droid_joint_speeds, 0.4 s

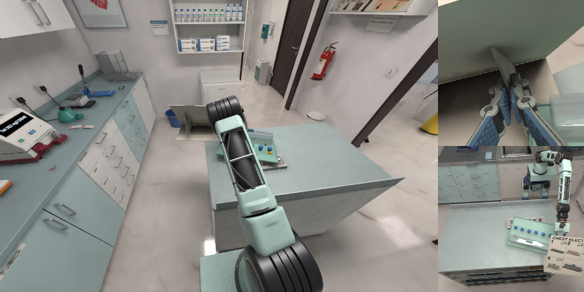R joints -10 60 -17 69 1 2 18, 868 -32 995, 77 -14 -62, -18 -98 0, 2. Torso joints 430. Base. Camera 3 122 1572, 72 -11 -68, -16 -99 0

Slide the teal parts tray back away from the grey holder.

[0.23, -0.06, 0.28, 0.05, -0.15, -0.06, -0.17, 1.00, 0.000, 0.000, 0.000, 0.000]
